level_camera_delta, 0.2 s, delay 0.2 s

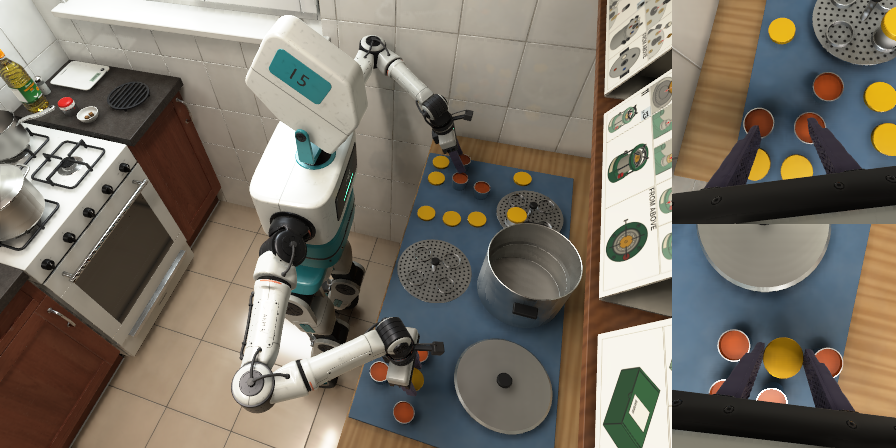R 99 1183 359, 21 98 -5, -28 1 -96, 58. L 326 1181 1088, 40 91 -2, -4 0 -100, 70. Base. Camera 1273, -7 81 58, 100 8 0

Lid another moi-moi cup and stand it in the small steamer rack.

R480500430500506505490 L458521565501484507500 B500500500
